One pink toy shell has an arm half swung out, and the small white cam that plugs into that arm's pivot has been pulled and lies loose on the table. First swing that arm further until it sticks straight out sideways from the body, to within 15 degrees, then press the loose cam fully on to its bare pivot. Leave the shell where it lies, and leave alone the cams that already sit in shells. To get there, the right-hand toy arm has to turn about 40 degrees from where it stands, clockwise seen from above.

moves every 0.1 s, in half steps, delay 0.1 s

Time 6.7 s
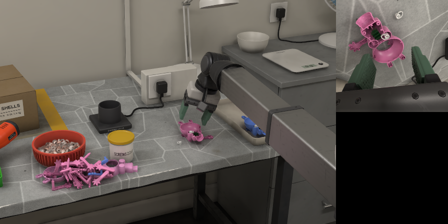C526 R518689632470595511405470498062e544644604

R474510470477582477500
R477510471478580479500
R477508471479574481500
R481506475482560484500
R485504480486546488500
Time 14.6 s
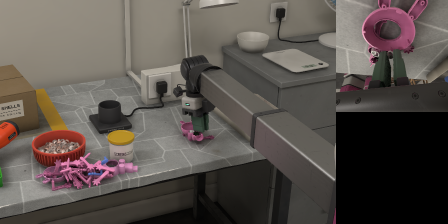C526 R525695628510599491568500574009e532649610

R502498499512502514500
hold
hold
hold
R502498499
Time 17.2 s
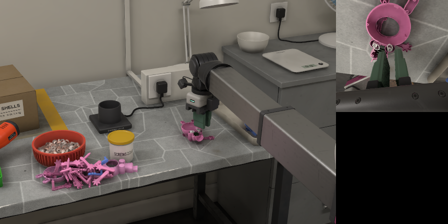C526 R526690628499600503568499573013e537643604

R508428484531500513500
R507436486529500512500
R506450489524500510500
R504470494513500505500
hold
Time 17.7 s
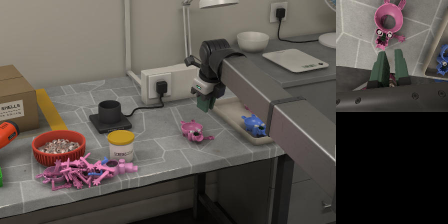C526 R527674624489596526569488571013e543631589

hold
hold
R502498499500500500540
R502498499500500500540
R502498499501500502540
R502496499501500502540
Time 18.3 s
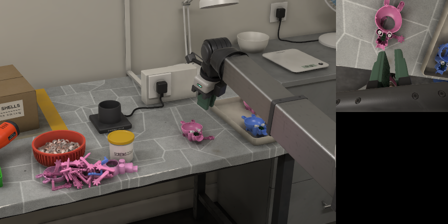C526 R527673624489595528569487571014e544630587

R502496499500500500540
R502496499500500500540
hold
hold
hold
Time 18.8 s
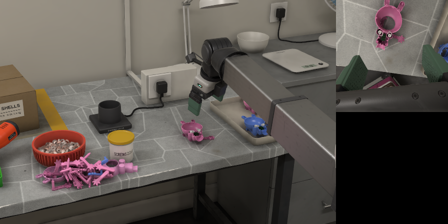C526 R527672624488595529569487571094e544630587

hold
hold
hold
hold
hold
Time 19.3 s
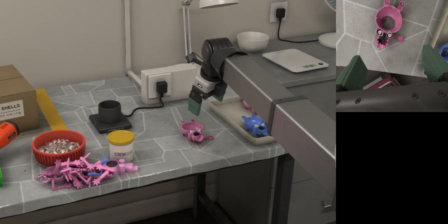C526 R527672624488595529569487571094e544630587

hold
hold
hold
hold
hold
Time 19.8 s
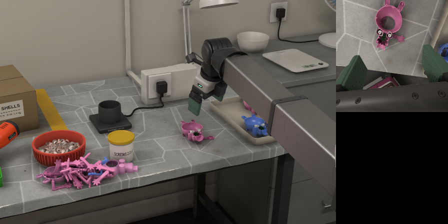C526 R527672624488595529569487571094e544630587

done
